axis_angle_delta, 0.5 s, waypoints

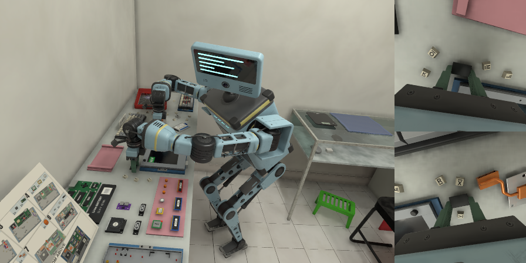R 433 -279 16, 0 0 -100, -46 -89 0, 39. L 647 32 14, 0 0 -100, -46 -89 0, 39. Base. Camera 862 983 742, -42 -77 -48, -89 44 9

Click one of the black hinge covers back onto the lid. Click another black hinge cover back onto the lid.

right position: -0.6 1.0 3.4; gripper: 3.0
left position: -1.1 0.3 3.3; gripper: 3.0
base: 0.0 0.0 0.0
